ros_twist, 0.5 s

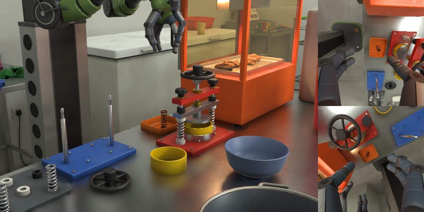R 478 8 333, 1 0 -100, -41 -91 0, 69, tips 0 -44 145, 12 43 146, -12 42 147. L 369 138 281, 0 0 -100, 100 -6 0, 69, tips 0 44 146, 12 -42 147, -12 -42 147. Base. Camera 1282 -932 488, -63 72 -29, 75 66 0

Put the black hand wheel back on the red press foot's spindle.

finished: true
